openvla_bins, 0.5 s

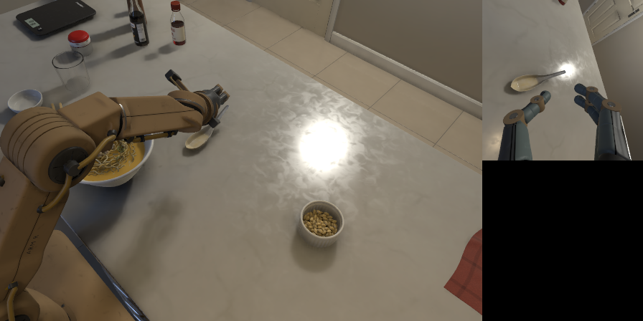R -66 -117 787, 10 -19 98, 71 -67 -20, 33, tips 0 -24 122, 10 23 123, -10 23 123. Camera 693, 3 -63 -78

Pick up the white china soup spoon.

125 124 166 146 137 231 79 128 128 128 128 128 128 128 128 128
